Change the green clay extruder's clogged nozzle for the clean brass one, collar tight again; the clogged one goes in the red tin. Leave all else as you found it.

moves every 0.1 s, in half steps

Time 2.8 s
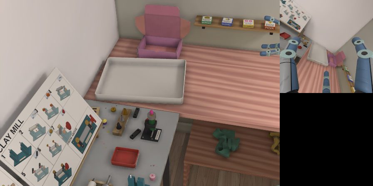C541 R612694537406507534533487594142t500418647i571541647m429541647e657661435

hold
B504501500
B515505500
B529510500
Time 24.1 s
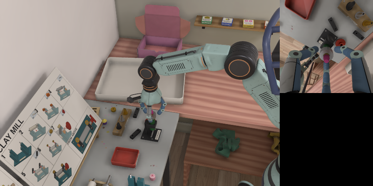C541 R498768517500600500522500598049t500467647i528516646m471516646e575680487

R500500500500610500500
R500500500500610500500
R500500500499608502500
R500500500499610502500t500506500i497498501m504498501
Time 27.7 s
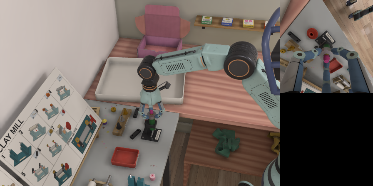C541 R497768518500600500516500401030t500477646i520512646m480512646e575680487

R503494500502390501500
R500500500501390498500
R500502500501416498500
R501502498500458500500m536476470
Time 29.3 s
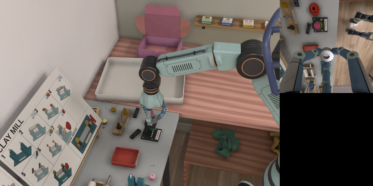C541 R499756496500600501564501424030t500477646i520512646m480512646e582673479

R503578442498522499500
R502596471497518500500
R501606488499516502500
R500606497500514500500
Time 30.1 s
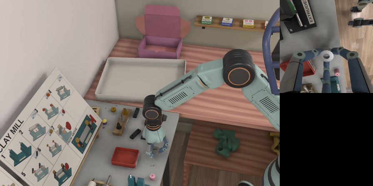C541 R499793487501600500548500412030t500477646i520512646m480512646e570682478

R500524500
hold
hold
hold
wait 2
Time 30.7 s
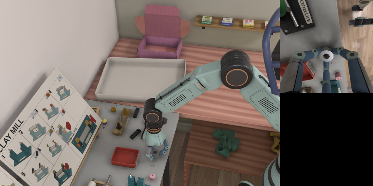C541 R499796487500600500547500412030t500477646i520512646m480512646e569683479

R500504500
R500508500
R500510500
R500512500
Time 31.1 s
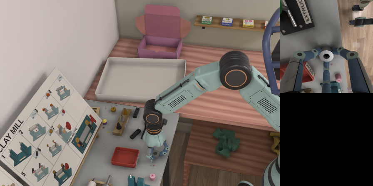C541 R499798487500600500547500412030t500477646i520512646m480512646e569683479

R500512500
R500498500
hold
R500500500
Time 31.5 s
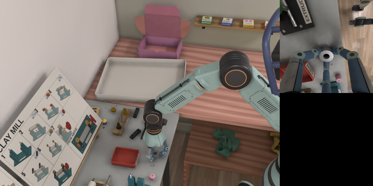C541 R499798487500600500547500412030t500477646i520512646m480512646e569683479

hold
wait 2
R500500500t500519492i477486487m522484487
Rt500502499i497498499m503498499
Rt500498500i501501500m499501500
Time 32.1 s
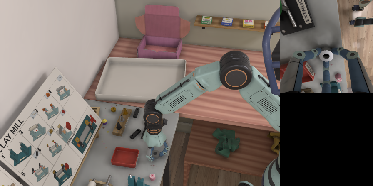C541 R499798487500600500547500412032t500476646i521512646m479512646e569683479

Rt500497500i503502500m497502500
Rt500494500i506503500m494503500
Rt500493500i506503500m494504500
Rt500495500m495503500
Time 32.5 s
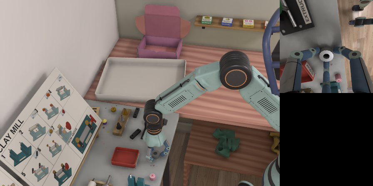C541 R499798487500600500547500412041t500471647i525515646m475514646e569683479

Ri502501500m498501500
R500492500
R500476500
R500454500
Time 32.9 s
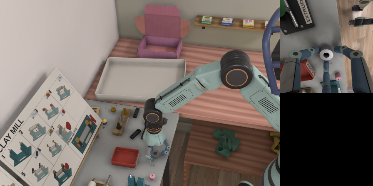C541 R499796487500600500547500412049t500468647i528516646m472516647e570682478

R502428501
R500410500t500505500i496498500m504498500
R501400498501502498500
R500398503t500505500m504498500
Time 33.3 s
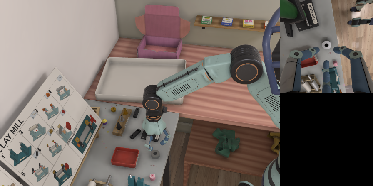C541 R499777487500600500547500412043t500471647i526515646m474515647e577676477

R500396510500502500500t500504500i496498500m504498500
R500408527498504499500t500503499i496498499m504497499
R496422555498506499500t500512495i485491493m516491493
R495448579t500504499i496498499m505497499
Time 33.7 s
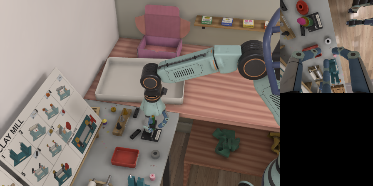C541 R499756494500600500544500410029t500477645i519511645m481511645e582673478

R495474596501504498500t500510497i488493495m512493495
R495496596t500494503i507504504m493504504
R496512582500504500500
R495526559502504501500
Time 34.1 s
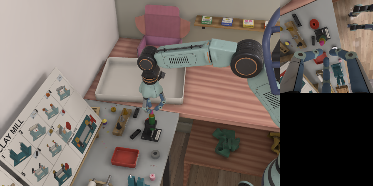C541 R498754513500600499542499409025t500478646i518510645m483510645e579677485

R498540529
R498548509m498501500
R500544500
R500532500500502500500
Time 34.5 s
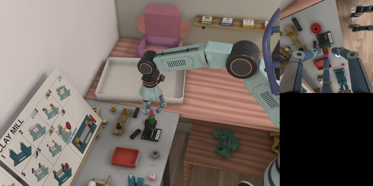C541 R498762517500600500541500409033t500475647i521513646m479512647e577679487

R500516500
R500504500
hold
Rt500505500i496497500m504498500
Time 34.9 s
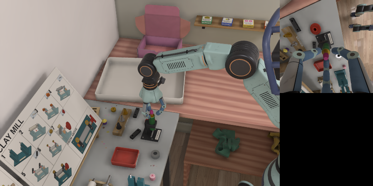C541 R498765517500600500540500408033t500475647i521513646m478512647e576680487

hold
Rt500505500i496497500m504498500
Rt500505500i496498500m504497500
Rt500505500i496498500m504497500
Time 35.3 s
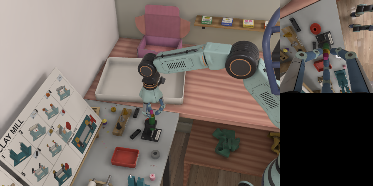C541 R498765517500600500540500408023t500481647i517510647m483510647e576680487

Rt500505500i496498500m504497500
Rt500505500i496498500m505498500
Rt500501500i496498500m505498500
Ri495497500m501500500
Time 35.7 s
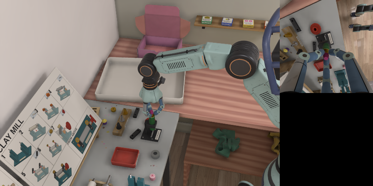C541 R498765518500600500540500408014t500486647i513507647m487508647e576680487

Ri495497500
Rt500500499i497499499
Rt500511495i488493492m515491492
Rt500520490i479488484m525486484
Rt500523487i474485480m529483479
hold
Ri475485480
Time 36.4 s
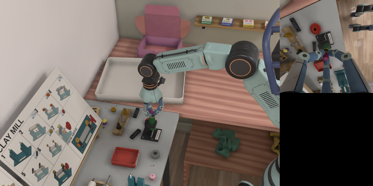C541 R498765517500600500540500408008t500487646i509505646m489507646e576680487

Ri474485479m528483478
Rt500523486
Ri473485478m529482477
Rt500524485i472484477m530482476
Ri472484476
R498498499t500525484i471484475m531481474
Ri471483475
Ri470483474m532480473
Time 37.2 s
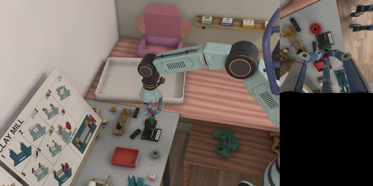C541 R498765517500600500540500408008t500487646i509505646m489507646e576680487

R500498500t500526483m532480472
Ri469482473
R500496500t500527482i468482472m533479470
R500490500t500528481i468482470m534479469
R500482500
R498474499t500529480i467481469m535478467
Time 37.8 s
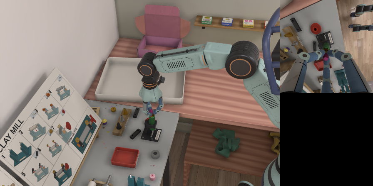C541 R498764517500600500540500408008t500488646i509505645m489507646e577679487

R498474496
R484482481501500506500
R465492463502500511500
R448508446502502517500
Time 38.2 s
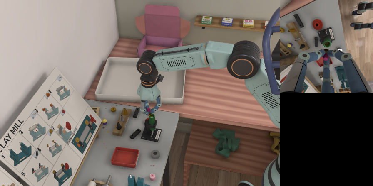C541 R494759513496600501540502408008t500488646i509505645m489507646e577678485

R440524437503502520500
R438532433502502521500
R438536433502502521500
R438536433502502521500
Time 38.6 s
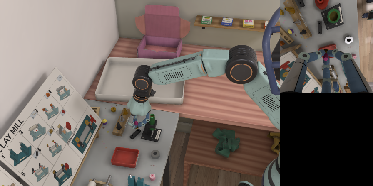C541 R479766499481598503538510408008t500488646i509505645m489507646e573680480

R438538433502502521500
R449546444501502518500
R460554457501502516500
R473560472500502513500
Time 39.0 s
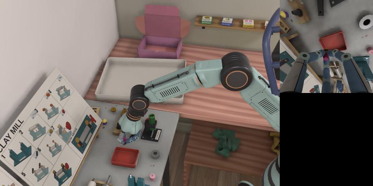C541 R467776487469595505535516408008t500488646i509505645m489507646e568684476

R484562481500502510500
R493552492500500507500
R497540498
R500524500502500501500
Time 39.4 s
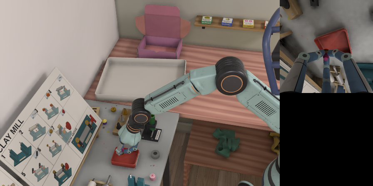C541 R465787485464593505533518407008t500488646i509505645m489507646e564687476

hold
hold
R502498501
R503502502
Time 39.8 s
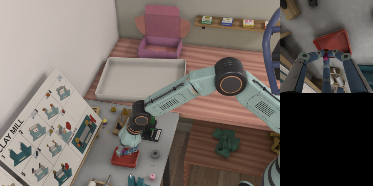C541 R465788485463593506533519408008t500488646i509505645m489507646e564687476

R506506502
R507508500
R507508500
R506508502
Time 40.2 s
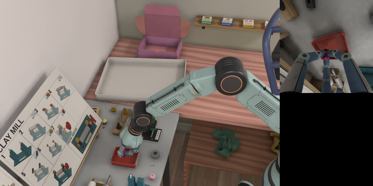C541 R466790485463593506533519408008t500488646i509505645m489507646e564687476

R504510501
R502510501
R500510500
R500510500
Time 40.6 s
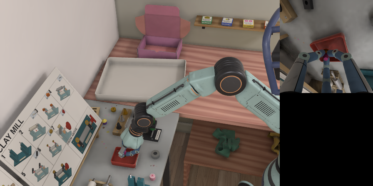C541 R467792485463593506533519408008t500488646i509505645m489507646e564688476

R501510498
R500510500
R500510500
R500510500
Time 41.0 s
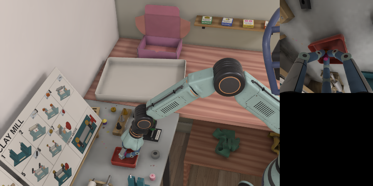C541 R467794485463593506533519408008t500488646i509505645m489507646e563689476

R500510500
R500500500t499528481i468482470m535477467
hold
hold
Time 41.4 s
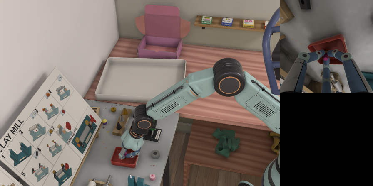C541 R467794485463593506533519408008t500488646i508505645m489507646e563689476

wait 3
Rt499518490i479488485m523484483
Rt500503499i496498498m505497498
Rt500498500i501501500m499501500
Rt500497500i503502500m497502500
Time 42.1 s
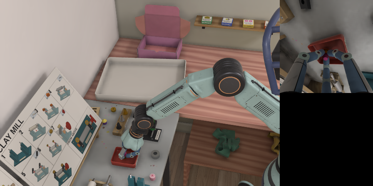C541 R467794485463593506533519408011t500486646i510506646m487507647e563689476

Rt500493500i508505500m494504500
Rt500491500i510505500m493504499
Rt500494500i508504501m495503500
Rt500498500i504502501
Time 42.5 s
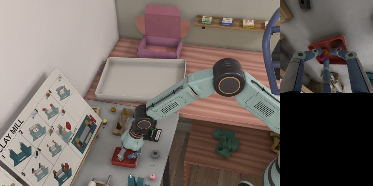C541 R467794485463593506533519408028t500477646i518511646m481511646e563689476

R501494498
R504480498
R510460500
R515436504
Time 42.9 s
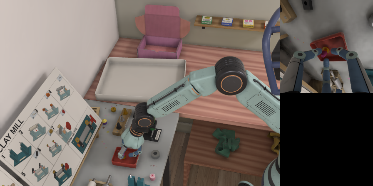C541 R468791485463593506533519408029t500478646i519511647m480512647e565686476

R513428520500502500500
R506448555500506500500
R497472583500508500500t500498500i502501500m499501500
R494486598501510498500
